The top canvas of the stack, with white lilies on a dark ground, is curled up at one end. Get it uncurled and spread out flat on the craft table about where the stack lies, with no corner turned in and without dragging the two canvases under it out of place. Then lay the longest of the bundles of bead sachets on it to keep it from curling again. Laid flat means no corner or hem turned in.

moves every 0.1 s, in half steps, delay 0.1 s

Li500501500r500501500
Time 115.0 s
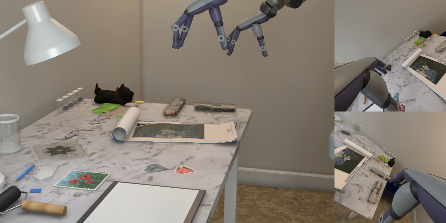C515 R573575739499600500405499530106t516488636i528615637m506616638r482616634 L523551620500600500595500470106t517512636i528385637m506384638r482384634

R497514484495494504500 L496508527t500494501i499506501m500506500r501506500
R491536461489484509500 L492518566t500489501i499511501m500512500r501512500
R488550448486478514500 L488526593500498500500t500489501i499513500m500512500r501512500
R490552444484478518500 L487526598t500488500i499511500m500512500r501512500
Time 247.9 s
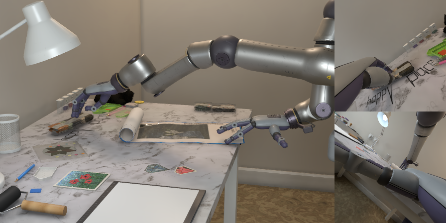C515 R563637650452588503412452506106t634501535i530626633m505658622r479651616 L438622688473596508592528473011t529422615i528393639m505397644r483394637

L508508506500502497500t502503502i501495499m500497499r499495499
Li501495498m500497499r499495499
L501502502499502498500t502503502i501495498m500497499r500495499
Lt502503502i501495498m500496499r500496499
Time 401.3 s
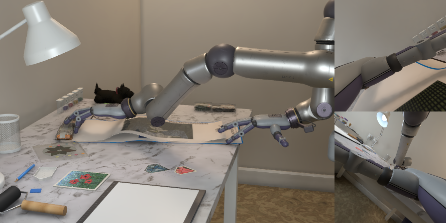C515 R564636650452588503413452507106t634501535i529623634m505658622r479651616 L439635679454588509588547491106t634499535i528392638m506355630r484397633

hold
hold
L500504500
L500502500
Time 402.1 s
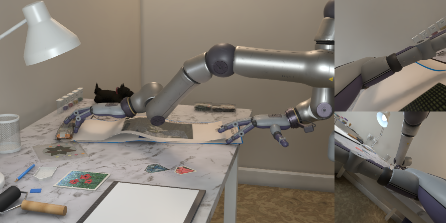C515 R564636650452588503413452507106t634501535i529623634m506658622r479651616 L439634679455589510588546491106t634499535i528392638m506355630r484397634

L504494499500500497500
L507490499499500496500
L507488499499500496500
L507488499501500494500
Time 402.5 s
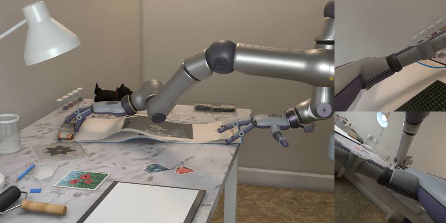C515 R564636650452588503413452507106t634501535i529623634m505658622r479651616 L440633679457590509589544491106t634499535i528392638m506356631r484398634

L507490499501500494500
L507488499499500493500
L507490499498500491500
L506488501499500493500
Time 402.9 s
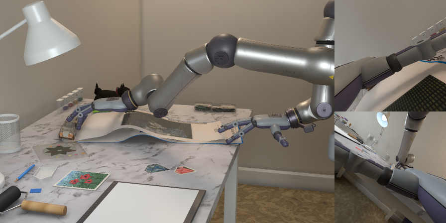C515 R564636650452588503413452507106t634501535i529623634m505658622r479651616 L442630679462592509592539491106t634499535i528392638m506356631r484398634

L506488501499500493500
L507490499499500493500
hold
L502498499
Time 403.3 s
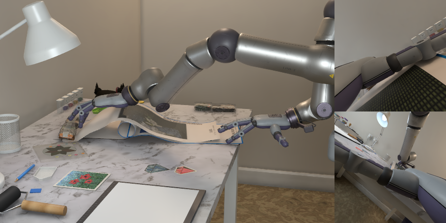C515 R564636650452588503413452507106t634501535i529623634m505658622r479651616 L443628679466594509593535491106t634499535i528392638m505356631r484398634

hold
hold
hold
hold
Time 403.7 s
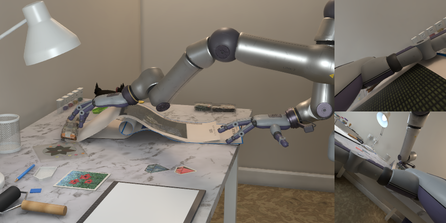C515 R564636650452588503413452507106t634501535i529623634m505658622r479651616 L443628679466594509593535491106t634499535i528392638m505356631r484398634

hold
hold
hold
hold
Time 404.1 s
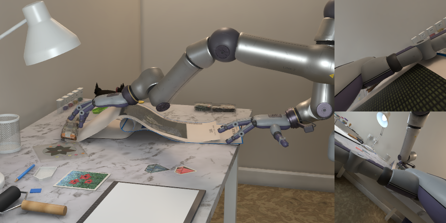C515 R564636650452588503413452507106t634501535i529623634m505658622r479651616 L443628679466594509593535491106t634499535i528392638m505356631r484398634

hold
L500456500
L496414495497500500500
L490402475484498500500
